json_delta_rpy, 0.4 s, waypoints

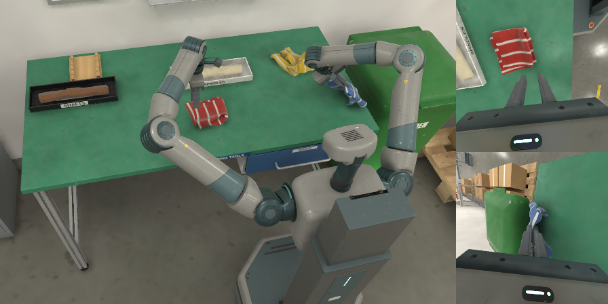R 570 -268 957, 0 -71 -70, 0 70 -71, 4. L 549 387 1010, 0 0 -100, -100 0 0, 29. Base. Camera -574 588 2195, 58 -18 -80, -24 -97 5

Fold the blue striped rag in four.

{"right": {"position": {"x": 0.1, "y": 39.5, "z": -32.1}, "rotation": {"roll": 0.1, "pitch": 0.1, "yaw": 0.0}, "grip": 0.04}, "left": {"position": {"x": -0.1, "y": 0.0, "z": 0.1}}, "base": {"forward": 0.0, "left": -0.1, "turn_left": 0.0}}
